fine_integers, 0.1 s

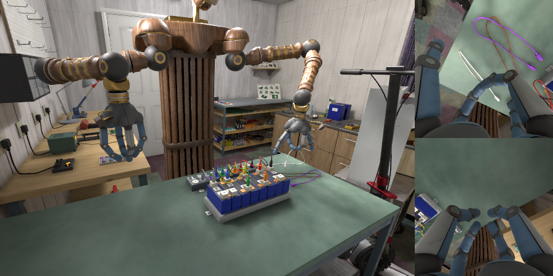R 503 -465 248, 0 0 -100, -98 -19 0, 30, tips 0 -25 179, 25 0 179, 0 25 179, -24 0 179. L 490 378 112, 0 0 -100, 98 -18 0, 0, tips 0 6 164, 118 0 176, 0 -9 164, -116 0 177. Base. Camera 1189 -501 529, -84 42 -33, 45 90 1
50251,-46472,24837,24271,-19924,-56,2984,0,-2478,17898,2493,12,17903,-6,2466,17868,-2410,-40,17919,49014,37826,11181,24095,20118,-24,0,0,594,16370,11820,-45,17630,19,-866,16394,-11562,11,17688,0,0,0

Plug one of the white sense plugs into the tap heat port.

50230,-46472,24841,24269,-19923,-65,3039,0,-2485,17897,2525,11,17940,-6,2433,17953,-2449,-39,17936,49265,38946,8878,24083,20124,52,0,0,-494,15429,11629,-45,17676,18,879,14949,-11588,18,17694,-7,5,-1
